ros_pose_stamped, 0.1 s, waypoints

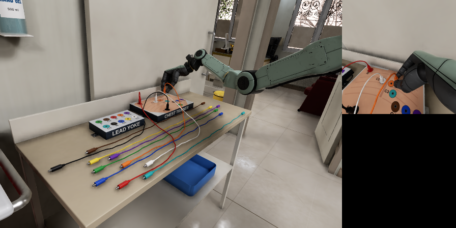R 821 168 96, -20 52 -83, 94 34 -2, 0, tips 18 41 148, 22 67 150, 8 54 76, -13 52 67. Base. Camera -114 749 424, 76 -52 -40, -53 -85 9
pose: {position: {x: 0.8207, y: 0.1679, z: 0.0955}, orientation: {x: -0.554, y: -0.780, z: -0.158, w: 0.243}}
gripper: {position: 0.0002}
thumb: {thumb_x: 0.0176, thumb_y: 0.0415, thumb_z: 0.1484}
index: {index_x: 0.0217, index_y: 0.0674, index_z: 0.1504}
middle: {middle_x: 0.0084, middle_y: 0.0541, middle_z: 0.0757}
ring: {ring_x: -0.0134, ring_y: 0.0523, ring_z: 0.0669}
base: {forward: 0.0000, left: 0.0000, turn_left: 0.000}

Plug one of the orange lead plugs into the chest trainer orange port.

pose: {position: {x: 0.8213, y: 0.1705, z: 0.0875}, orientation: {x: -0.559, y: -0.774, z: -0.167, w: 0.248}}
gripper: {position: 0.0005}
thumb: {thumb_x: 0.0193, thumb_y: 0.0484, thumb_z: 0.1464}
index: {index_x: 0.0228, index_y: 0.0606, index_z: 0.1482}
middle: {middle_x: 0.0083, middle_y: 0.0538, middle_z: 0.0762}
ring: {ring_x: -0.0134, ring_y: 0.0523, ring_z: 0.0668}
